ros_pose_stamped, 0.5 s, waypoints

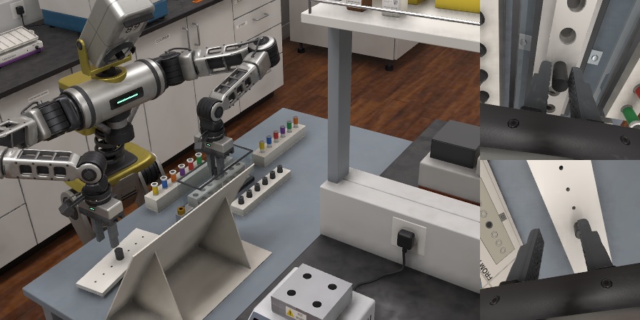R 385 -306 126, 0 0 -100, -99 -15 0, 40. L 323 127 83, 0 0 -100, -99 -11 0, 21. Base. Camera 1539 -932 1071, -62 59 -51, 72 69 -7
right_pose: {position: {x: 0.3849, y: -0.3062, z: 0.1257}, orientation: {x: 0.758, y: -0.652, z: -0.001, w: 0.001}}
right_gripper: {position: 0.0398}
left_pose: {position: {x: 0.3234, y: 0.1271, z: 0.0834}, orientation: {x: -0.746, y: 0.666, z: 0.001, w: 0.001}}
left_gripper: {position: 0.0209}
base: {forward: 0.0000, left: 0.0000, turn_left: 0.000}

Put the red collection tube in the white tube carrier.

right_pose: {position: {x: 0.3850, y: -0.3061, z: 0.1257}, orientation: {x: 0.758, y: -0.652, z: -0.001, w: 0.001}}
left_pose: {position: {x: 0.3236, y: 0.1276, z: 0.0943}, orientation: {x: -0.745, y: 0.667, z: 0.001, w: 0.000}}
left_gripper: {position: 0.0283}
base: {forward: -0.0002, left: 0.0001, turn_left: 0.000}
